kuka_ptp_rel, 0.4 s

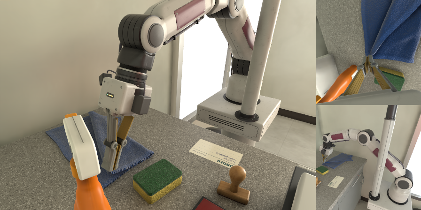R joints -87 47 61 0 50 81, 57 746 965, 2 36 -93, 12 -93 -36, 3. Camera -245 955 1269, 57 -70 -42, -77 -64 1

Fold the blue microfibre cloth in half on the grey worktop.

PTP_REL {A1 -0.13, A2 0.66, A3 0.04, A4 -0.35, A5 -0.77, A6 -2.02}
GRIP(4.4)
